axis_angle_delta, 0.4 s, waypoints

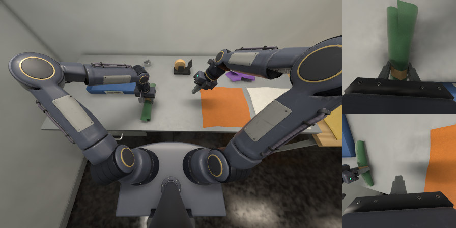R 447 -133 965, 0 43 -90, -1 -90 -43, 0. L 437 145 873, -1 0 -100, 9 100 0, 42. Base. Head 0 63. Camera 37 0 1488, 45 0 -89, 0 -100 0

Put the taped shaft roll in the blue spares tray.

right position: 0.0 0.0 0.0
left position: 0.0 -0.1 1.4; rotation: -0.21 -0.98 -0.05 0.3; gripper: 3.2
base: 0.0 0.0 0.0
